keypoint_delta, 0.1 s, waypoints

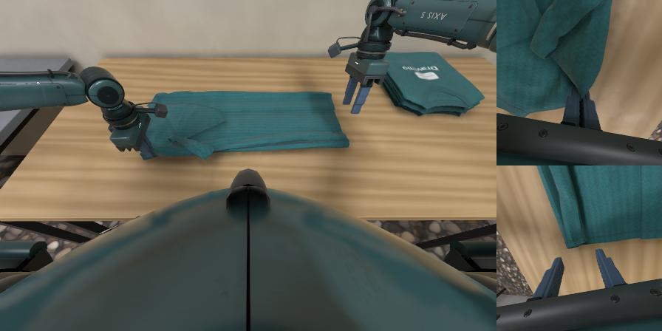R 294 359 436, 1 96 -27, 0 27 96, 50. L -286 439 329, 1 100 -1, 3 -1 -100, 3. Base. Head 0 57. Camera 1275, 0 84 54, 100 0 0

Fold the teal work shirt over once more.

R500500500 L497506494499501504502501495 B500500500 E500499
